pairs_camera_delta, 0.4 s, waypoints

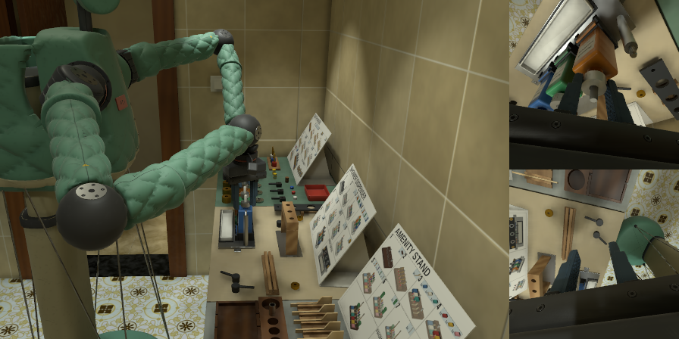R -28 93 1236, -1 94 35, -89 16 -44, 41. L -42 54 1769, 14 98 15, 80 -20 56, 32. Base. Camera 835, 1 -94 -35

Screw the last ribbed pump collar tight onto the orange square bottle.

R: position x=+0 y=+0 z=+0 rotation rx=-0.1 ry=+0.4 rz=+0.1 | L: rotation rx=+0.4 ry=+2.6 rz=+1.2 grip=+15 | base forward=+0 left=+0 turn_left=+0.0
